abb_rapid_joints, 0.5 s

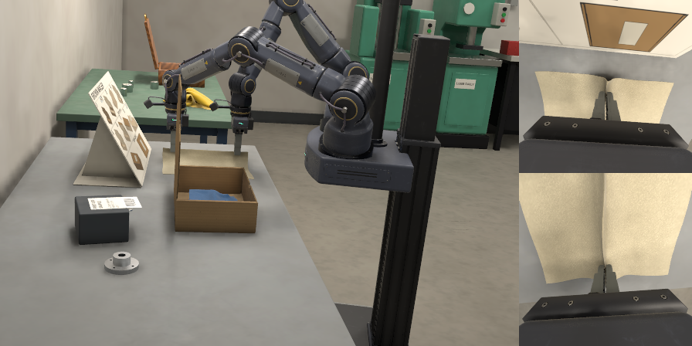R joints -27 50 -7 110 -27 30 35, 405 -50 848, 0 0 -100, 21 -98 0, 2. L joints -19 76 2 50 -24 63 43, 611 -14 846, 0 0 -100, 20 -98 0, 3. Torso joints 546. Base. Camera 157 2003 1392, 8 -96 -28, -99 -10 8
T_ROB_R: MoveAbsJ [-26.7,50.1,-6.8,110.0,-27.2,30.3,34.9], vmax, fine, tool0;
T_ROB_R: g_MoveTo 2.3;
T_ROB_L: MoveAbsJ [-18.5,75.9,2.3,49.7,-23.9,63.5,43.4], vmax, fine, tool0;
T_ROB_L: g_MoveTo 2.5;
Set_torso [546.2];
Set_base [0.0,0.0,0.0];

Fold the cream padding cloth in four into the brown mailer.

T_ROB_R: MoveAbsJ [-24.1,34.5,-4.3,112.7,-24.5,42.5,28.1], vmax, fine, tool0;
T_ROB_R: g_MoveTo 5.2;
T_ROB_L: MoveAbsJ [-24.1,71.8,3.1,44.3,-22.0,74.2,45.0], vmax, fine, tool0;
T_ROB_L: g_MoveTo 0.0;
Set_base [0.0,-0.1,0.0];
